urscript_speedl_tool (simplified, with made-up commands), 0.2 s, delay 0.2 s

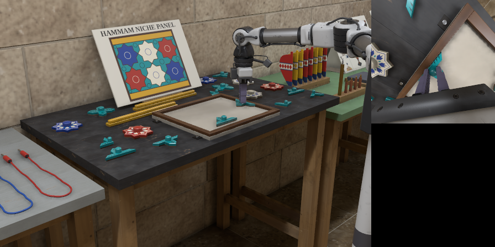R 198 467 1538, 0 100 -1, 3 -1 -100, 17. Base. Camera 504, -1 34 94, 100 2 0

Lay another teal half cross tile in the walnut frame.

speedl(in_tool([0.000, 0.000, -0.004, 0.00, 0.00, 0.00]), a=5)
rq_move(190)
set_base([0.000, 0.000, 0.00])
